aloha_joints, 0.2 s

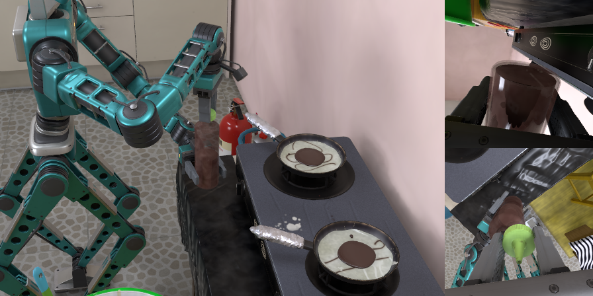R joints 84 56 -68 110 93 -108 -100, 419 -254 950, 0 0 -100, -45 -89 0, 41. L joints 37 -2 -74 61 -25 19 59, 426 -249 744, 21 -97 -7, 98 21 0, 71. Torso joints 112. Camera 182 -1557 1752, 17 81 -57, 98 -19 2
[0.644, -0.034, -1.297, 1.057, -0.443, 0.325, 1.028, 0.75, 1.467, 0.977, -1.178, 1.911, 1.617, -1.877, -1.745, 0.44, 0.112]

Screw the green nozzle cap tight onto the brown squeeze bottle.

[0.638, -0.036, -1.288, 1.054, -0.463, 0.329, 1.038, 0.66, 1.528, 0.937, -1.269, 1.907, 1.634, -1.829, -1.770, 0.33, 0.114]
